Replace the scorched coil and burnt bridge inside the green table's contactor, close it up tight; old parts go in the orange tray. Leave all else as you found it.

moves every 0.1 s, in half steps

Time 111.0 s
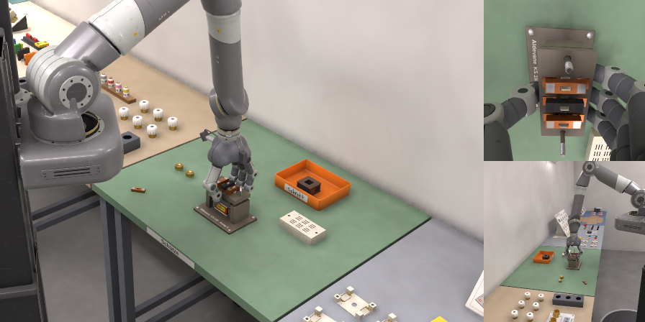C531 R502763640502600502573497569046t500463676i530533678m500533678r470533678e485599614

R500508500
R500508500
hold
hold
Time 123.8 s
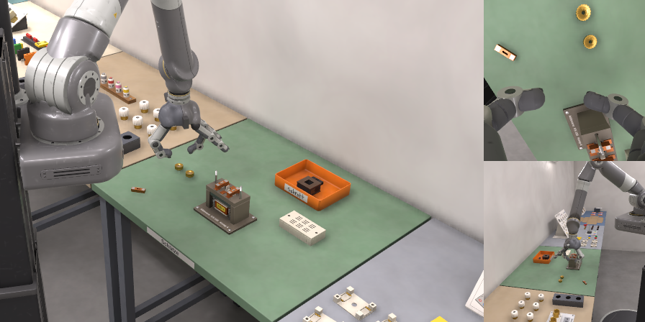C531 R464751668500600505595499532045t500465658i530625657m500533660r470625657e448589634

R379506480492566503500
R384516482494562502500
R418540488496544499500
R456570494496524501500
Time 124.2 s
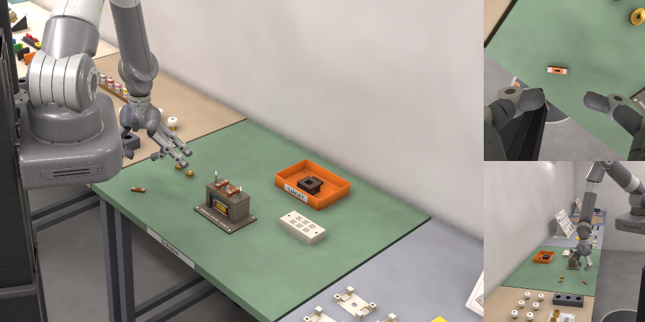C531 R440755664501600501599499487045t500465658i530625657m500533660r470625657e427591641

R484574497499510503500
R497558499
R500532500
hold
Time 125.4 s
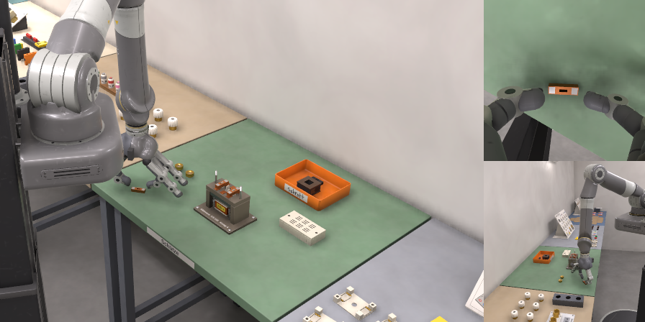C531 R438777664500600500599500483045t500465658i530625657m500533660r470625657e434610651

R499516498t500510500m500488500
R500504500t500506500m500495500
Rt500499500
R500502500t500500498i500498502m500496498r500498502
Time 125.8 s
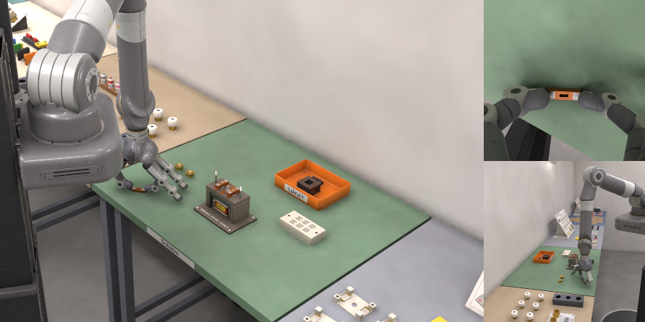C531 R438779664500600500599500483033t500470658i530625657m500527660r470625657e435612652

Rt500501498i500494505m500495498r500494505
Ri500493506r500493506
R499494498t500503499i500494505m500496499r500493506
R499484498i500493505m500495499r500493506
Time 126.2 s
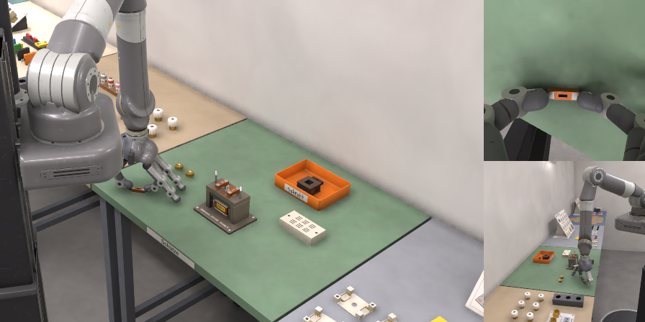C531 R438779664500600500599500483032t500470657i530618662m500525659r470618662e435611652

R500468500t500504499i500493505m500494499
R500450500t500505499i500492506m500493498
R500426500t500506498i500492505m500492497r500497502
R502402499i500492505r500496502
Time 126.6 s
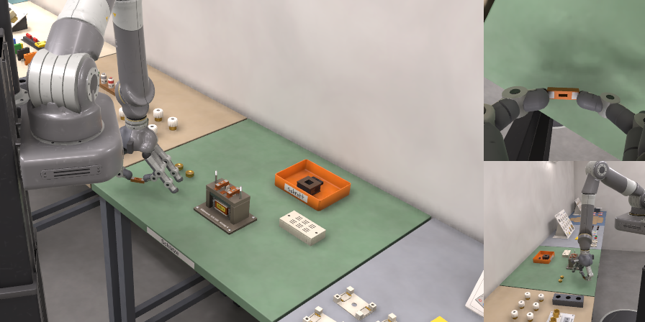C531 R438768664500600500599500483032t500470658i530609669m500525660r470612667e431601647

R515394495500494500500t500506498i500494504r500496502
R533396487499486498500i500493504r500494504
R568424475497472499500i500495503r500492505
R604458465498458501500
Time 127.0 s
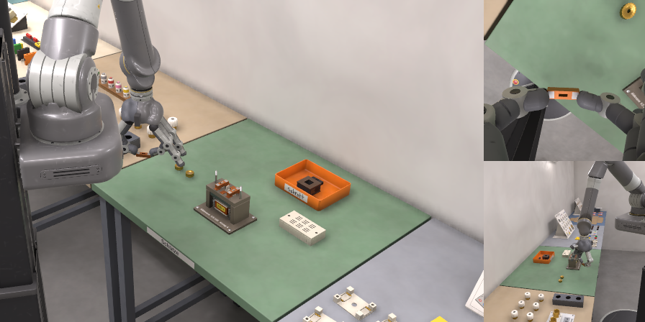C531 R446746661501600501600499495032t500470658i530601674m500525660r470605672e430583634

R625480458498450501500
R627484457498450501500
R623482457498450501500
R623482457500450500500m500491496r500498501
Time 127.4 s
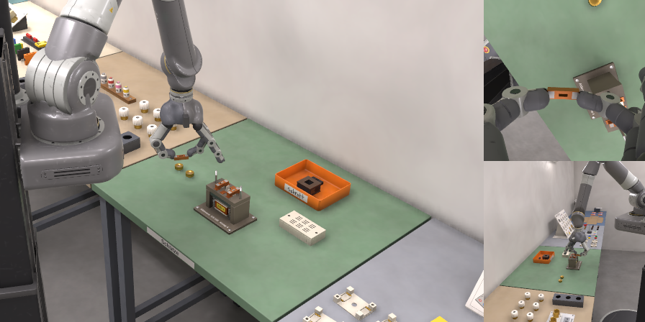C531 R473742651500600500594500533032t500470658i530600675m500525660r470601674e451580624

R623486457500450500500
R623488457500452500500
R596514466500462500500
R564550478499474498500
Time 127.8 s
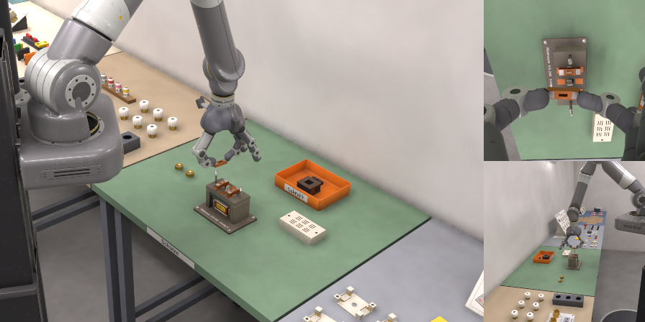C531 R499741642499600500577500564032t500470658i530600675m500525660r470600674e470582613

R532566489499486498500
R508558497
R498534501
hold
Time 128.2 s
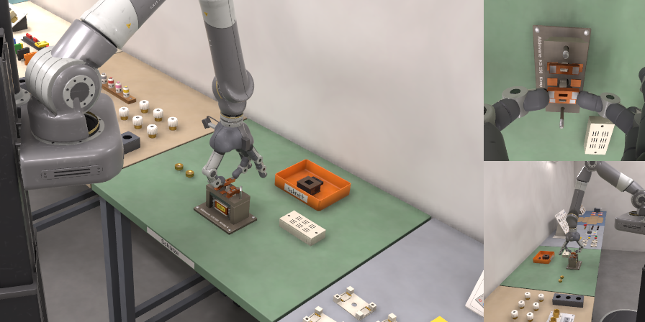C531 R503753640500600500573500569032t500470658i530600675m500525660r470600675e477592616

hold
hold
hold
R500500500
R500504500502498499500
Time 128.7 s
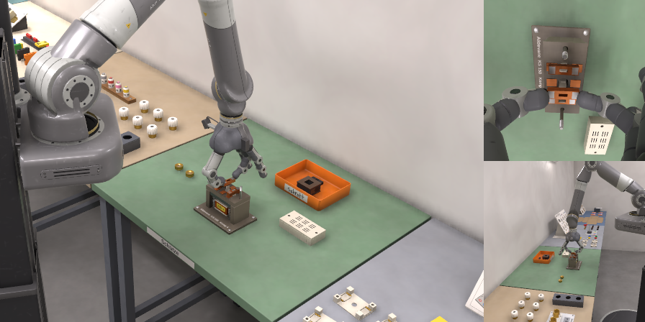C531 R503753641500600500573500569032t500470658i530600675m500525660r470600675e477592616

R498508501501498497500
R497508499501500497500
R499508498
R501510497
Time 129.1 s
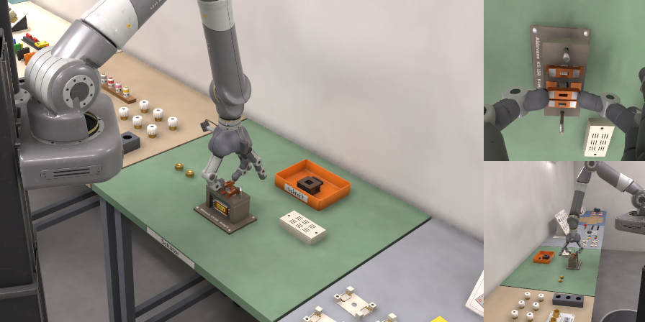C531 R503755640502600501572498569032t500470658i530600675m500525660r470600675e478593617

R500510500
R500510500
R500510500
R500510500
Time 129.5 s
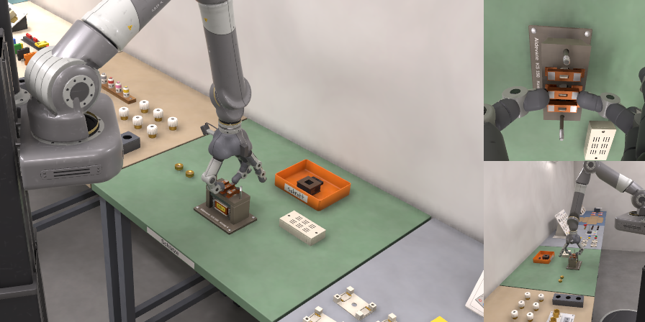C531 R503758640501600501572498569032t500470658i530600675m500525660r470600675e478595618

R500508500
R500504500
R500500500
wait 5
R500498500t500504498m500494497r500499500
Rt500501499m500498499
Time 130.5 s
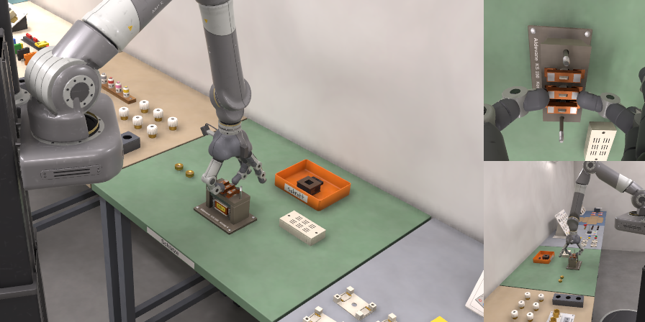C531 R503758640502600501572498569032t500470658i530600675m500525660r470599675e479595618

Rt500499500m500501500r500501500
R500496500t500497500m500503500
R500476500t500496500m500504500
R500454500t500494500i500510494m500508500r500509494
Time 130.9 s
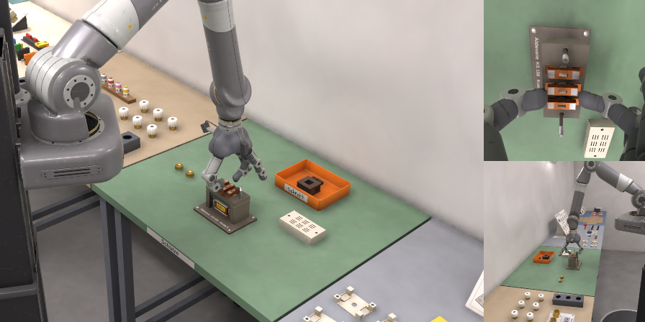C531 R503754641502600501572498569037t500467658i530600674m500528660r470601674e478593617

R499446498499500503500t500496500i500514491r500512492
R499454498i500514491r500513491
R501474502i500513490r500514490
R501492502i500511491r500512490
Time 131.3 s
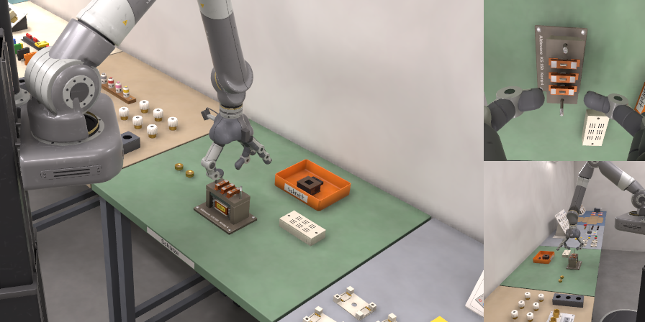C531 R503746641501600501572499569046t500464658i530618663m500534660r470618663e474586613

Ri500508493r500509493
R500500500498500501500
hold
R500500500i500501499
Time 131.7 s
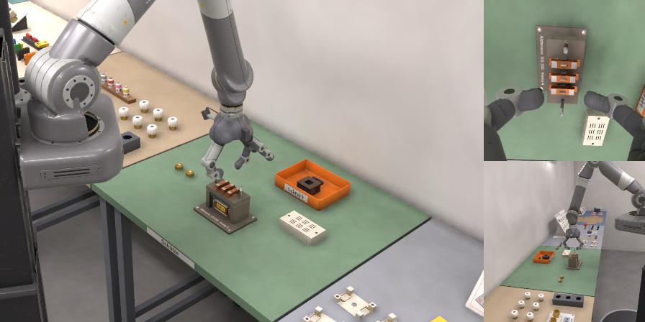C531 R503746641500600500572500569046t500464658i530624658m500534660r470624657e474586613

hold
Rt500494507i500496504m500507507r500496504
Rt500477517i500485511m500524516r500485511
Rt500456519i500474517m500543518r500477516
Rt500457512i500473516m500546510r500473516
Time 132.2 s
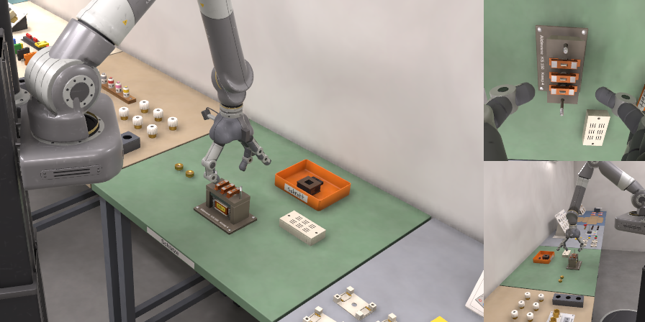C531 R503746640500600500572500569094t500442675i530610668m500559677r470608670e474586613

Rt500465501i500481510r500483508
Rm500513498r500493502
Rr500501498
Rr500505496
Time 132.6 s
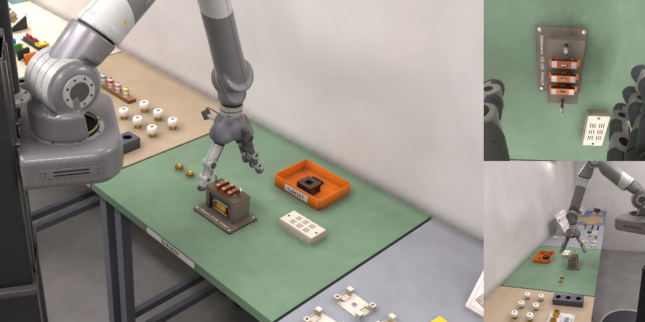C531 R503746640500600500572500569152t500408676i530591678m500589678r470585682e474586613

R500496500
R504482499m500501500
R513468496t500504500i500495500m500496500r500498498
R539472485t500512500i500487500m500488500r500489499
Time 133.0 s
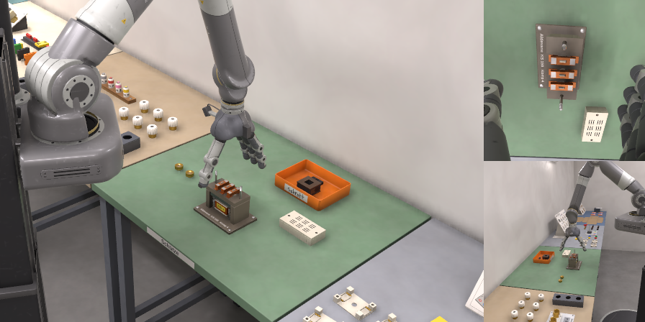C531 R504743640500600500572500569152t500408676i530589678m500589678r470589679e473584611

R572486476t500512500
R595508468501500502500t500510499i500489499m500490499r500490499
R604522465t500508500i500489500m500489500r500489500
R606528464t500506500i500488500m500488500r500488500
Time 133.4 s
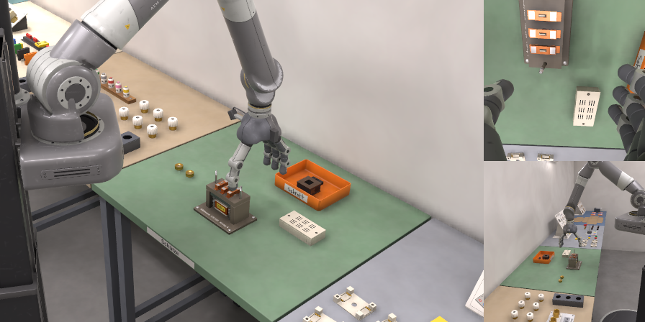C531 R523743634499600500572500569128t500422676i530573678m500574678r470574678e483588604

R606530464t500506500i500488500m500488500r500488500
R606530464t500507499i500488500m500489500r500488500
R602534466t500508499i500488500m500488500r500488500
R580548473t500508499i500488500m500488500r500488500
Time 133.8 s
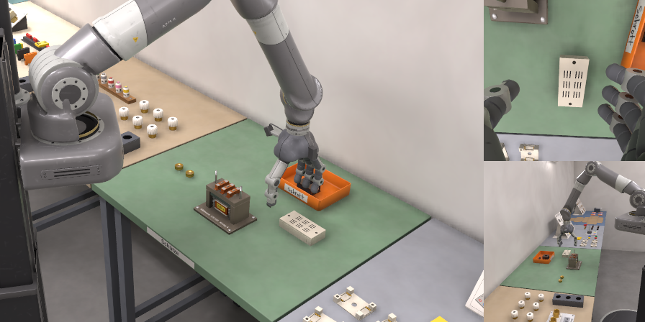C531 R546750626499600500572501569106t500430676i530558678m500559678r470559678e496601598

R551562483t500509500i500489500m500489500r500489500
R525556494t500510500i500495500m500495500r500495500
R508542499t500511500i500497500m500496500r500496500
R500520500t500511500
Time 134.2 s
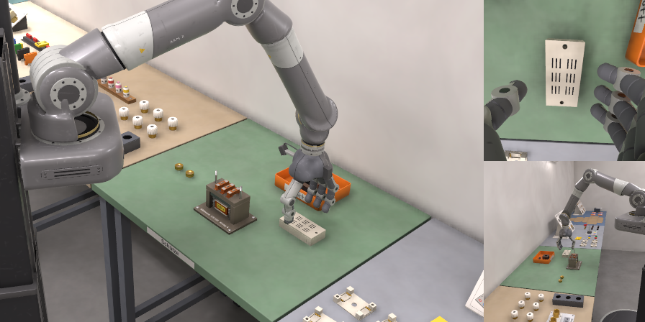C531 R554762623499600500572501569086t500441676i530549678m500550678r470549678e502613597

Rt500499500m500499500r500499500
R498500501t500502500i500497500m500497500r500497500
R498500501t500505500i500499500m500499500r500499500
Rt500505500
